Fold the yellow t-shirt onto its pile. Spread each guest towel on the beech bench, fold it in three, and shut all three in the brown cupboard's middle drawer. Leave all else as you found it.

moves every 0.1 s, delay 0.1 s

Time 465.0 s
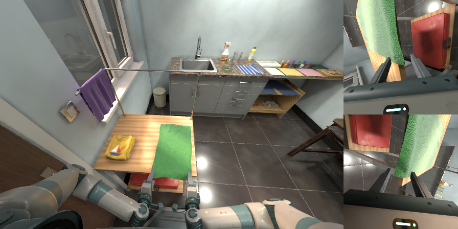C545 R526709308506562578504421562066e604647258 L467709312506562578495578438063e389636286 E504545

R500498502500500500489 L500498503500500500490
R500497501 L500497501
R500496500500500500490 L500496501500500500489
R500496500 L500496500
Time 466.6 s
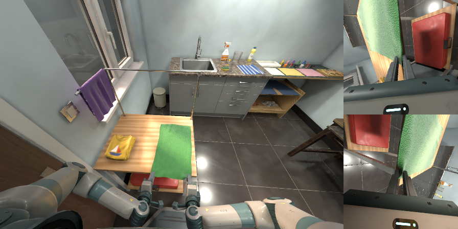C545 R526707310506562578504421562014e605646259 L468707314506562578495578438015e389634288 E504545

R500499499501500500493 L500499500501500500493
hold
L500500499
L500500499500500500500
hold
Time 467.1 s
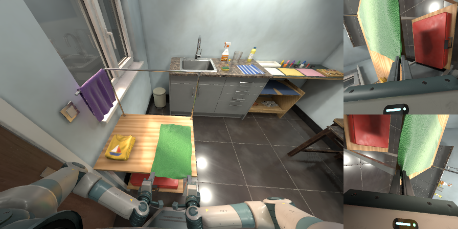C545 R526707310506561579504421561006e605646259 L468707314506562579495579439006e389635288 E504545

L500499499500500500495
hold
hold
hold
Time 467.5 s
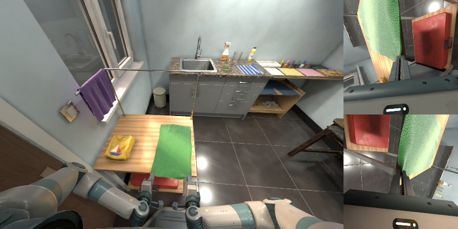C545 R526707310506561579504421561006e605646259 L467707314506562578495579438003e389635288 E504545

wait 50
R500495500498500501500 L500495499498499500500
R500490500495500501500e504495508 L500490500496499501500
R500483501493500502500e506492512 L500483501494499501500
R500478502491500501500 L501478503492500501500
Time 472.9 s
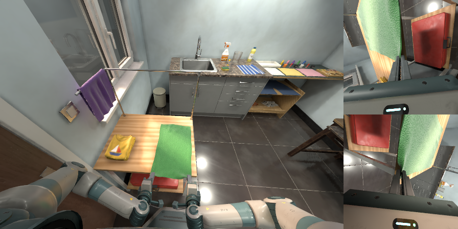C545 R526705310505564576505423564006e606645260 L467705314505564576495577436003e389633289 E504545

R501475504490500501500 L501475504490500501500
R501474506489500501500 L501474506489500501500
R502474508489500501500 L501474508489500501500e494480521
R501475510489500501500 L501475510489500501500e495479522
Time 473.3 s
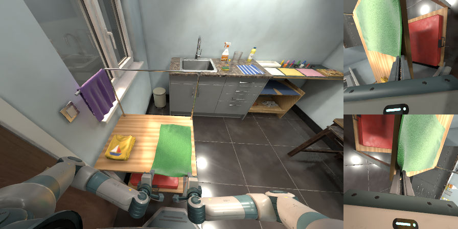C545 R526698311505572570505430571006e607643264 L468698316505571570495570429003e387630292 E504545

R502476512489500501500 L502476512489500501500e496478523
R501477514489500501500 L502477513489500501500e496478522
R502477515489500500500 L502477515489500501500e497477522
R502478516489500500500 L502478516489500501500e497476522
